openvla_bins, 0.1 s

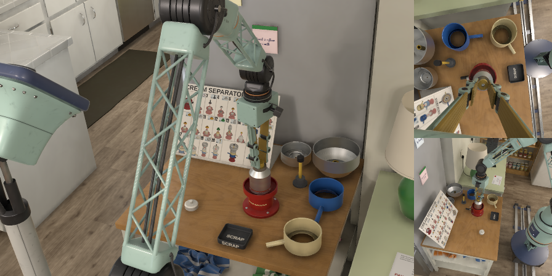R 178 69 1792, 8 84 54, -67 45 -60, 30. Base. Camera 1992, -8 -84 -54

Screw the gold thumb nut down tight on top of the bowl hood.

128 128 128 131 155 145 36 128 128 128
